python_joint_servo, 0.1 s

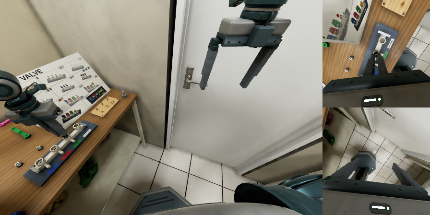R joints -12 137 40 125 -42 79 -121, 391 -267 315, 0 0 -100, -12 -99 0, 128. L joints 110 71 -107 124 -84 88 -128, 467 390 80, 0 0 -100, 0 -100 0, 11. Torso joints 637. Base. Camera 133 -13 514, 69 -12 -72, -18 -98 0
right.servo_j([-0.218, 2.383, 0.698, 2.182, -0.733, 1.381, -2.107])
right.gripper.move(0.128)
left.servo_j([1.915, 1.243, -1.870, 2.170, -1.469, 1.529, -2.231])
left.gripper.move(0.011)
torso.move(0.637)
base.move(0.000, 0.000, 0.000)

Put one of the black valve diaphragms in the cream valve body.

left.servo_j([1.906, 1.241, -1.873, 2.169, -1.477, 1.520, -2.230])
left.gripper.move(0.008)
